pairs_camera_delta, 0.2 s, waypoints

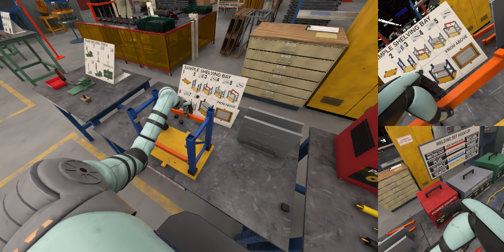R 482 57 103, -28 -17 94, 95 10 30, 81, tips 13 -10 103, 18 89 104, 3 90 105. L 2 -60 759, 21 72 67, -46 67 -58, 12, tips 13 -25 105, 18 -49 105, 4 -50 105. Base. Head 32 43. Camera 1403, -5 -67 -74

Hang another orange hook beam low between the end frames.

R: position x=+0 y=+0 z=+0 rotation rx=+0.1 ry=+0.0 rz=+0.3 thumb thumb_x=+0 thumb_y=+0 thumb_z=+0 index index_x=+0 index_y=+0 index_z=+0 middle middle_x=+0 middle_y=+0 middle_z=+0 | L: position x=-4 y=+5 z=-5 rotation rx=-0.4 ry=+0.0 rz=+0.1 grip=-12 thumb thumb_x=+1 thumb_y=-13 thumb_z=-3 index index_x=-1 index_y=+8 index_z=-3 middle middle_x=+0 middle_y=+5 middle_z=-2 | base forward=+0 left=+1 turn_left=+0.0 | head pan=-0.6 tilt=-0.2
